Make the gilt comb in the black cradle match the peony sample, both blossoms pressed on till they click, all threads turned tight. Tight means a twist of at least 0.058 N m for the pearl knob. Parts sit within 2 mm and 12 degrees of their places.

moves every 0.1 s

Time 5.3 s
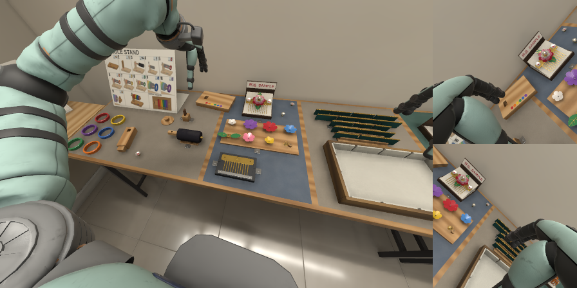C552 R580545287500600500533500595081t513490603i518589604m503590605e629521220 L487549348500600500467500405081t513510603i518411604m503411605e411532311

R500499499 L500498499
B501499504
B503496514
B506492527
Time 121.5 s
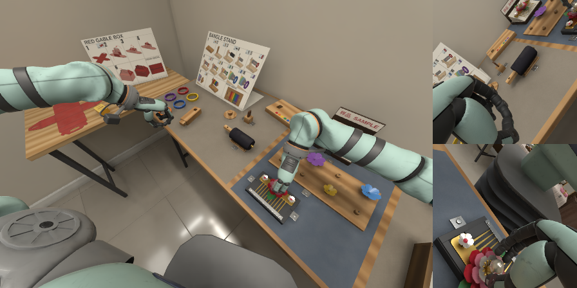C552 R548613293500600500450500413025t512520604i520557606m505558605e606566263 L456580332500600500414500449000t515467590i517458591m506463557e382521273

R500498499501446500500
R500498499500446500500
R500498499500446500500
R500498499500447500500
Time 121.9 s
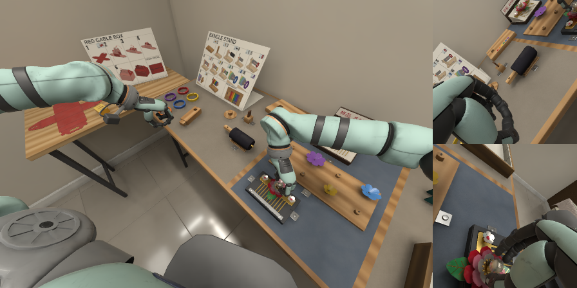C552 R548612293500600500519500402024t512521604i520557606m505558605e594549274 L456580332500600500414500449000t515467590i517458591m506463557e382521273

R500498499500447500500
R500499499500446500500e479473508
R500499498500446500500
R500498498500447500500
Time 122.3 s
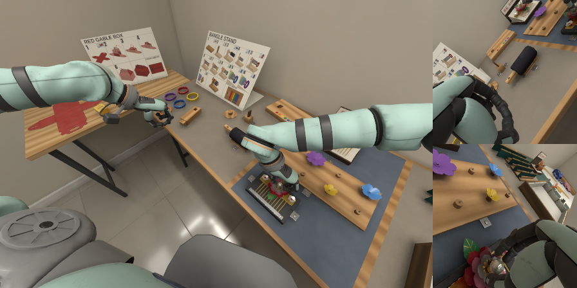C552 R548612293500600500590500456024t512521604i520557606m505558605e585536278 L456579332500600500414500449000t515467590i517458591m506463557e382520273

R500498499500447500500
R500499499500446500500e499479496
R500498498500447500500
R500498498500447500500
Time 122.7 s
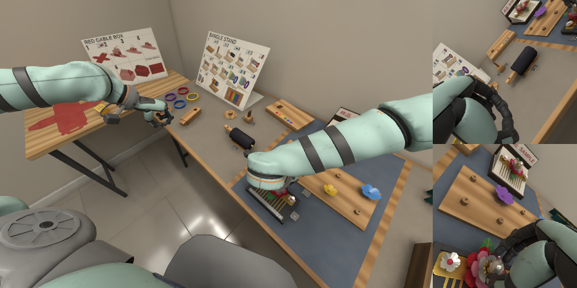C552 R547612293500600500593500536024t512521604i520557606m505558605e584525276 L456580332500600500414500449000t515467590i517458591m506463557e382521273

R500499498500449500500
R500499498500459501500e521490488
R501498498500470501500
R501499498500484500500
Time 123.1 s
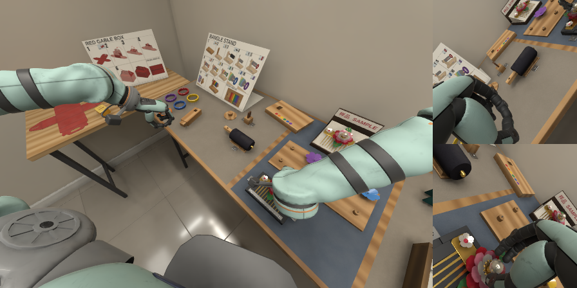C552 R547613293500600500557500582024t512521604i520557606m505558605e591521272 L456580332500600500414500449000t515467590i517458591m506463557e382522274

hold
hold
hold
hold
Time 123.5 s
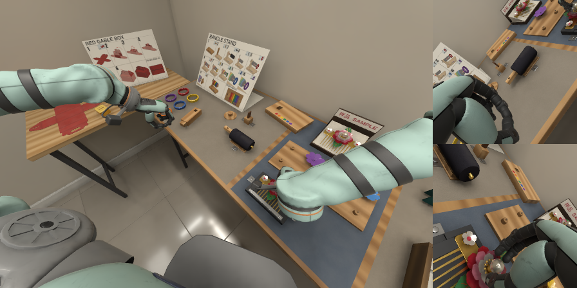C552 R547613293500600500550500587024t512521604i520557606m505558605e591521272 L456581333500600500414500449000t515467590i517458591m506463557e382522274

hold
R501498499
hold
R501498499
hold
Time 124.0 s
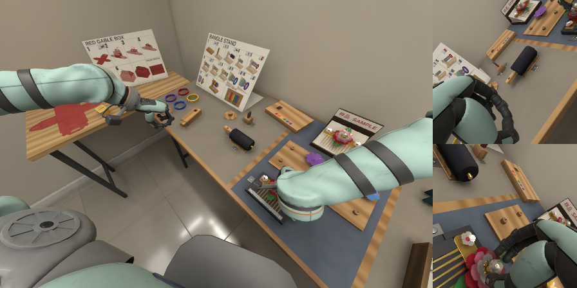C552 R548613293500600500550500587024t512521604i520557606m505558605e591520272 L456581332500600500414500449000t515467590i517458591m506463557e382522274

R501499499
hold
Rt500504501i500494500m500496501
R500499499500501500500
R500500499t500504500i499494500m500495500
R501499499500502500500t500506500i499493500m500494500
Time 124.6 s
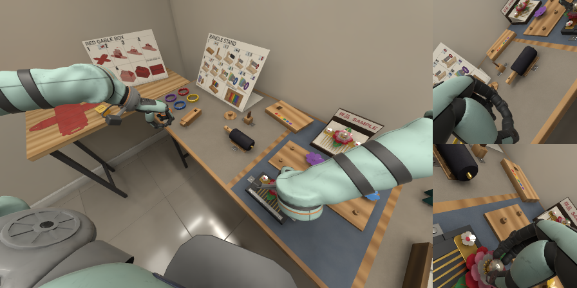C552 R547614294500600500551500586016t513525605i520552606m505554606e591521272 L456581332500600500414500449000t515467590i517458591m506463557e382522274

R501499498501503500500t500506500i500494500m500494500
Rt500501500i500499500m500495500
R500499499500503500500t501504499i499496499m500498499
R500499499500505501500t501508497i499494497m500496497
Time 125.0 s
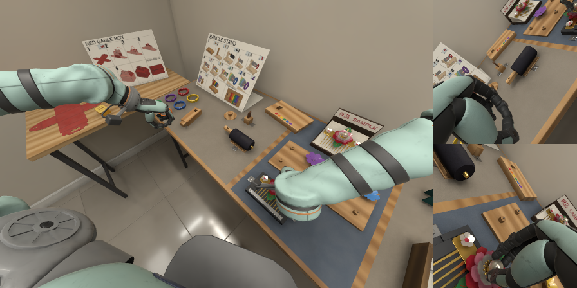C552 R548613294500600500554500584012t512526605i520550606m505551606e590521272 L456581332500600500414500449000t515467590i517458591m506463557e382522274

R500500498500511501500t501512496i499492497m500495497
R501500499500520500500t501510497i499494498
R501499499500532500500t501510497
R501499499500544500500t502511496i498494498m500494497
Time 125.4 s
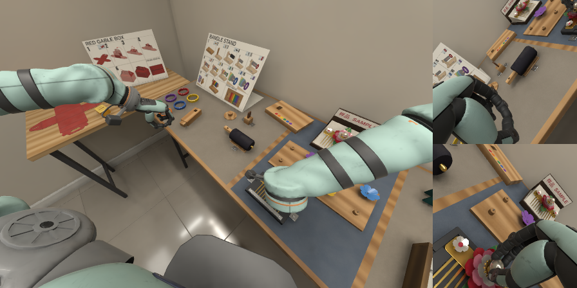C552 R548614294499600500572500569010t512527605i521548606m505551605e587524275 L456581332500600500414500449000t515467590i517458591m506463557e382522274

R501499499500551500500
R501499499500553500500
R501499499500553500500m499495498e499524506
R501499499500553500500
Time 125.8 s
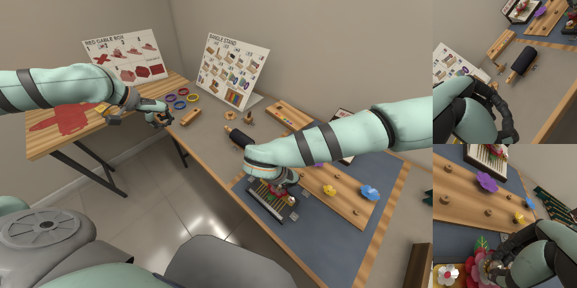C552 R548613293500600500599500489010t512527604i520548606m506551605e584532278 L456580332500600500414500449000t515467590i517458591m506463557e382521274

R501499499500553500500
R500499499500553500500
R500499499501553500500e519532494
R501499499501553500500
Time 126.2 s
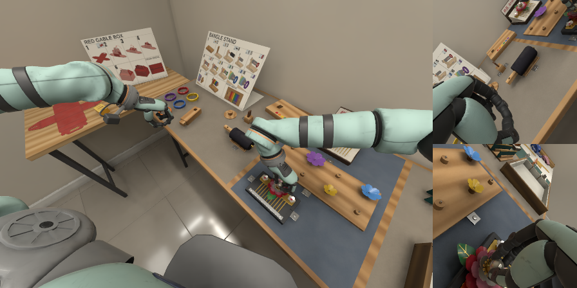C552 R547613293500600500568500427010t513528604i520549606m505551605e589543276 L456580332500600500414500449000t515467590i517458591m506463557e382521273

R501500498500553500500
R501500498500553500500
R501499498501553500500
R501499498501553500500
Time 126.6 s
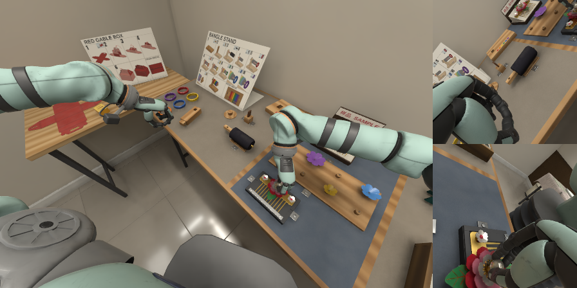C552 R548613293501600500483500401010t513528604i520549606m505551605e601558268 L456580332500600500414500449000t515467590i517458591m506463557e382521273

R501499498500553500500e525543468
R500499498500553500500
R500499499501553500500
R500499498501554500500
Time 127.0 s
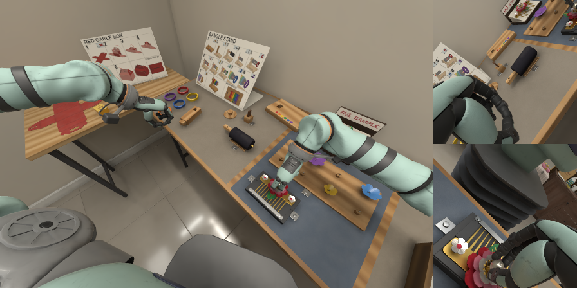C552 R548612293501600500417501444010t513527604i520548606m505551605e611576253 L456579332500600500414500449000t515467590i517458591m506463557e382520273

R500499498500548501500
R500499499500537501500e503525472
R500499499500523501500
R500499499500510500500
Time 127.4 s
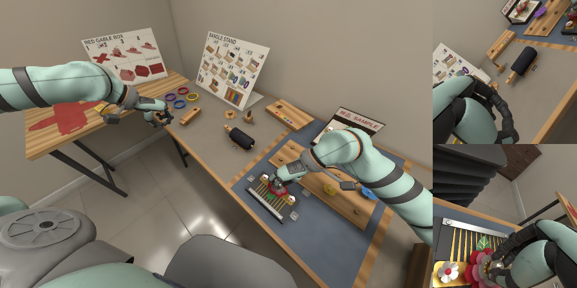C552 R548613293500600500400500495009t513527604i520548606m505551605e614587241 L456579332500600500414500449000t515467590i517458591m506463557e382521273

hold
hold
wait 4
R499499499
hold
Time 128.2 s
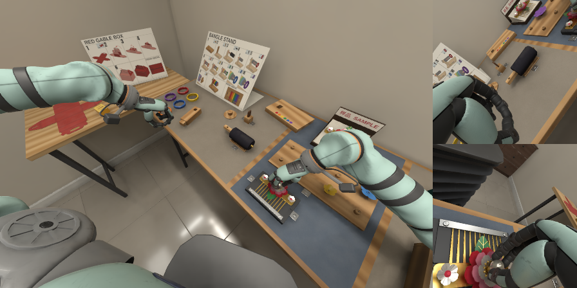C552 R547613293500600500400500499010t513527604i520548606m505550605e614587241 L456580332500600500414500449000t515467590i517458591m506463557e382521273

hold
R500499499500499500500t501508498i499495499m500496499
Rt500503500i500498500m500499500
R500499499500499500500t500499500i500501500m500501500
R500499499500499500500t500499500i500502500m500502500
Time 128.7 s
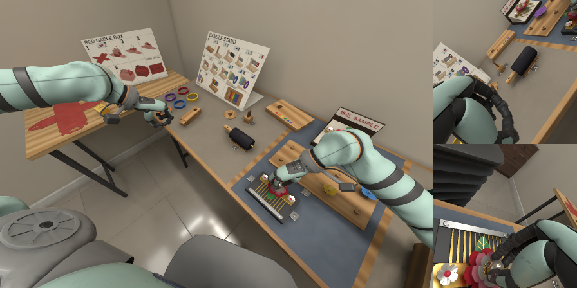C552 R547613293500600500400500498011t513526605i521548606m505551605e614587241 L456580332500600500414500449000t515467590i517458591m506463557e382521273

R501499499500498500500t500499500i500503500m500502500
R501499499500498500500t500498500i500503500m500503500
R500499499500496500500t500495500i500507500m500505500
R500499499500492500500i500507500m500505500
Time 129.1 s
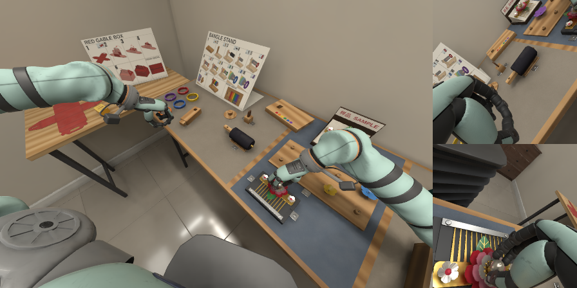C552 R548613293500600499400500495016t512524605i520551606m505553605e613586242 L456580332500600500414500449000t515467590i517458591m506463557e382521273

R500498499500484500500t500498500
R501498499500475500500
R501498499500463500500
R500499499500452500500m501500500
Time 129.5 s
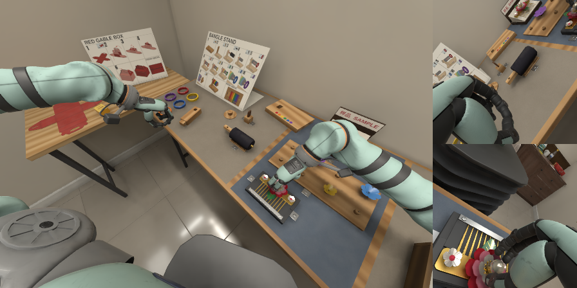C552 R548613293501600499410500457024t512521605i521558606m505558605e612579250 L456580332500600500414500449000t515467590i517458591m506463557e382521273

R500498500500447500500
R500497500500446500500
R500497499500446500500
R500498499501446500500
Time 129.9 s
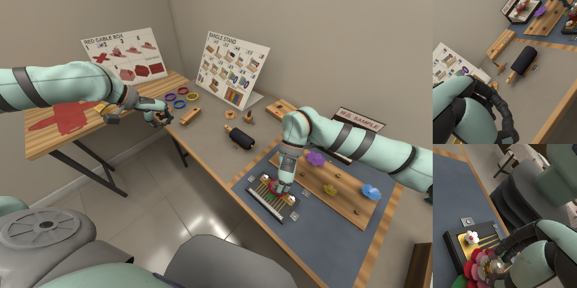C552 R548613293501600500469500405024t512521605i521558606m506558605e603561266 L456580332500600500414500449000t515467590i517458591m506463557e382521273

R500499499501446500500e470465526
R500499499500446500500
R500498499500446500500
R500498499500446500500
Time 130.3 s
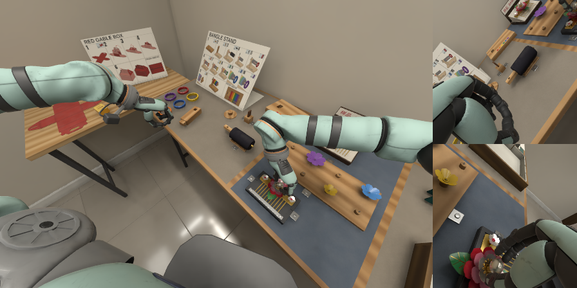C552 R548613293500600501548500412024t512521605i521558606m506558605e591545276 L456579332500600500414500449000t515467590i517458591m506463557e382521273

R500498499500446500500
R500498499500446500500
R500499498500447500500e489477501
R500499498500447500500
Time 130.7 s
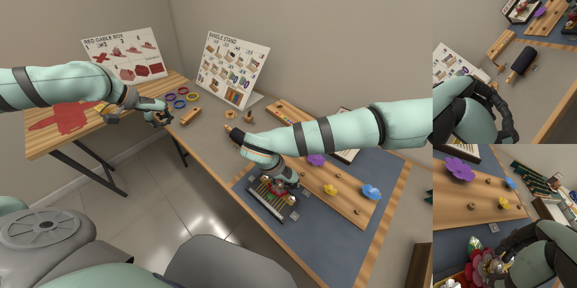C552 R548613293500600501594500466024t512521605i521558606m506558605e584533278 L456580332500600500414500449000t515467590i517458591m506463557e382521273

R500498498500447500500
R500498498500447500500e504482494
R500499498500447500500
R500499498500449500500
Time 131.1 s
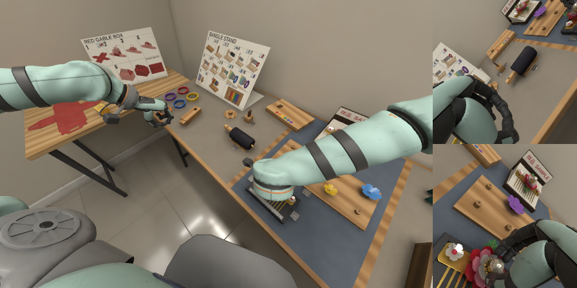C552 R547612293500600500584500555024t512521605i521558606m506558605e585523275 L456579332500600500414500449000t515467590i517458591m506463557e382520273

R500498498500459500500
R500498498500471500500
R501498499500484500500
hold
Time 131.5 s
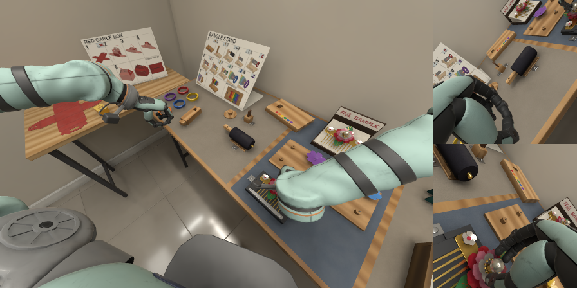C552 R547612293500600500549500587024t512521605i521558606m506558605e590519271 L456579332500600500414500449000t515467590i517458591m506463557e382520273

hold
hold
R501499499500502500500t500506500i499492499m500495500
R501499499500503500500
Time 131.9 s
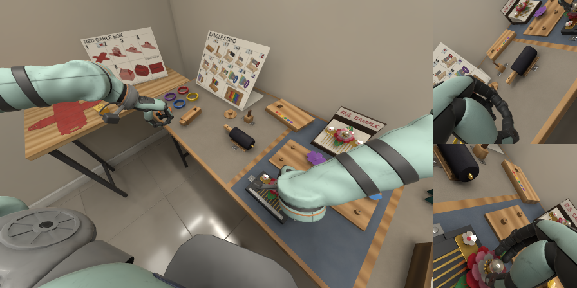C552 R547612293500600500550500587024t512521605i521558606m506557605e591519271 L456579332500600500414500449000t515467590i517458591m506463557e382520273

R501499499500503501500m500495500
R501499499500502501500t500505500i500495500m500495500
R500499499500502500500t500501500i501500500m500495500
R500499499500503500500t500502499i500499499m500499499
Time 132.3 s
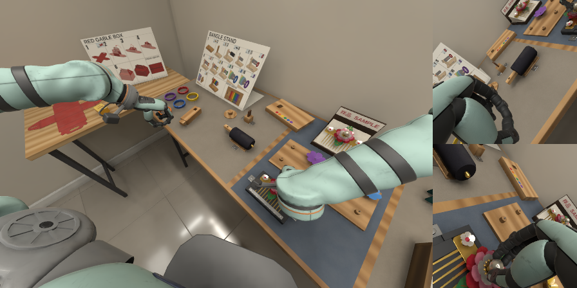C552 R547612293500600500553500585012t512527605i520551606m506552606e590519271 L456579332500600500414500449000t515467590i517458591m506463557e382520273

R500499499500505500500t501506498i499498499m499498498
R500499498500507500500t501510497i499496499m499496498
R500499499500515500500t501508498
R501500499500525500500
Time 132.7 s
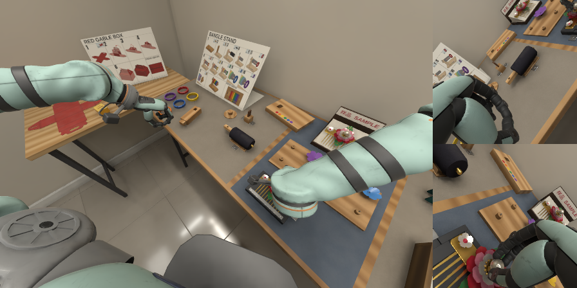C552 R547612293499600500564501577011t512528604i520550605m505552605e588520273 L456579332500600500414500449000t515467590i517458591m506463557e382520273

R501500500500538500500
R501500500500548500500e489520510
R501499499500553500500t501509497m500496498
R501500499500554500500t501510497i499496499m500495498
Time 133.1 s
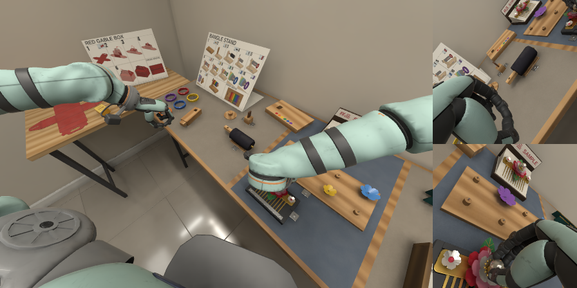C552 R548613294499600500596501530011t512528604i520550605m505552605e584528277 L456580332500600500414500449000t515467590i517458591m506463557e382521274

R501500499500554500500i499495498
R501499499501553500500e507526502
R501499499501553500500
R501499499500553500500
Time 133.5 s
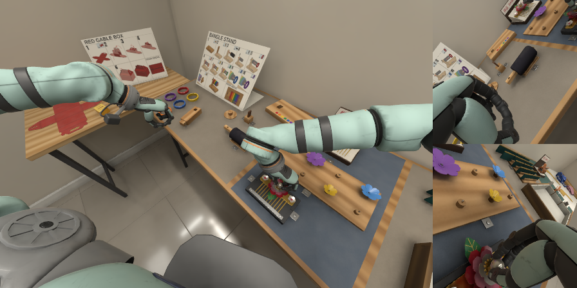C552 R547613293500600501581501442010t512528604i520550605m505552605e586538278 L456580332500600500414500449000t515467590i517458591m506463557e382521273

R501499498500553500500
R501499498500553500500e524535488
R501499498500553500500
R501500498501553500500
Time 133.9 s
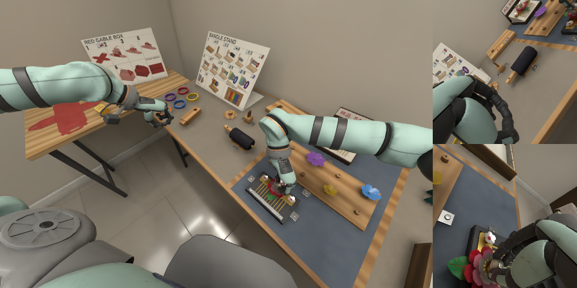C552 R548613293500600500513500401010t513528604i520550605m505551605e596553272 L456580332500600500414500449000t515467590i517458591m506463557e382521273

R501500498501553500500
R500500498501553500500
R500499498501553500500
R500499498500554501500e521542462
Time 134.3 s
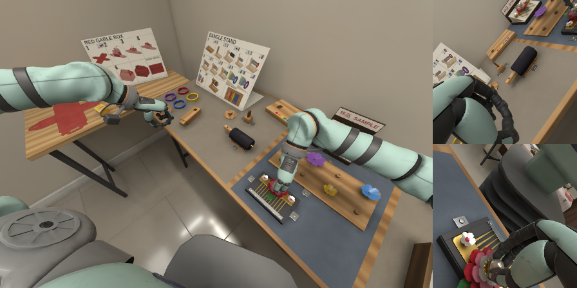C552 R548613293501600500437501422010t513528604i520550605m505551605e608569260 L456580332500600500414500449000t515467590i517458591m506463557e382521273

R500499498500554501500
R500499498501552500500
R499499498501542500500
R500499499500530501500e502521477
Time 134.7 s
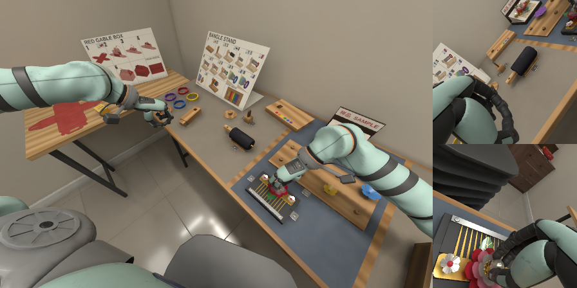C552 R548613293501600500401501486010t512528604i520549605m505551605e614584244 L456579332500600500414500449000t515467590i517458591m506463557e382521273

R500499499500516501500
R500499499500505500500
hold
hold
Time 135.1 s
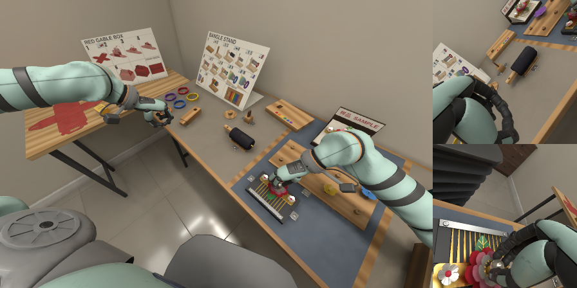C552 R548613293500600500400500500010t512528604i520549605m505551605e614587240 L456580332500600500414500449000t515467590i517458591m506463557e382521273

Rt501505499i499498500m500497499
R500499499500499500500t499500500i500499500m500499500
Rt500499500i500501500m500501500
R500499499500499500500t500499500i500502500m500502500
R500499499500498500500t500498500i500503500m500503500
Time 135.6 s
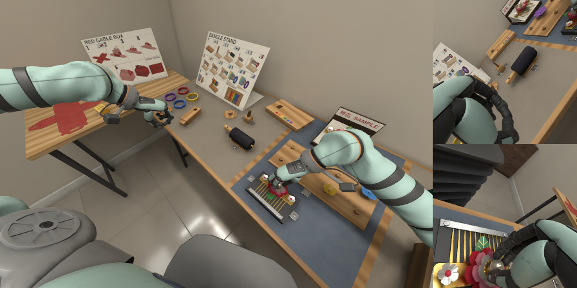C552 R548613293500600499400500498014t512526605i520551605m505553605e614587241 L456580332500600500414500449000t515467590i517458591m506463557e382521273

R500499499500497500500t500497500i500503500m500503500
R500499499500496500500t500495500i500505500m500504500
R501499499501493500500t501496500
R501498499501484500500i500504500
